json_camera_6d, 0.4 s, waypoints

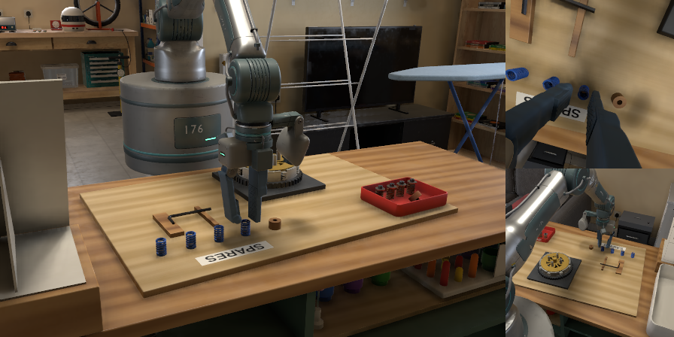R -2 85 939, -2 95 31, 87 -14 47, 28. Base. Camera 431, 1 -95 -32
{"arm": {"position": [-0.002, 0.085, 0.939], "rotation": [-0.489, -0.279, 0.826, 0.872, -0.139, 0.469], "gripper": 0.028}, "base": [0.000, 0.000, 0.000]}

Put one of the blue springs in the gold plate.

{"arm": {"position": [-0.004, 0.106, 0.944], "rotation": [-0.489, -0.278, 0.827, 0.872, -0.139, 0.469], "gripper": 0.028}, "base": [0.000, 0.000, 0.000]}
